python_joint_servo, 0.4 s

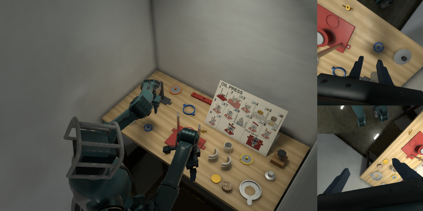R joints 146 21 -114 82 -39 98 -126, 406 -91 1203, 0 0 -100, 0 100 0, 110. L joints 135 -11 122 110 -130 -61 -21, 359 443 980, 1 0 -100, -81 58 -1, 34. Torso joints 335. Base. Camera 203 -694 2307, 11 65 -75, 97 -24 -6
right.servo_j([2.553, 0.360, -1.995, 1.433, -0.685, 1.716, -2.206])
right.gripper.move(0.110)
left.servo_j([2.359, -0.194, 2.126, 1.921, -2.261, -1.070, -0.369])
left.gripper.move(0.034)
torso.move(0.335)
base.move(0.000, 0.000, 0.000)

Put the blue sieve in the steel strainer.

left.servo_j([2.205, -0.031, 2.174, 1.966, -2.070, -0.885, -0.316])
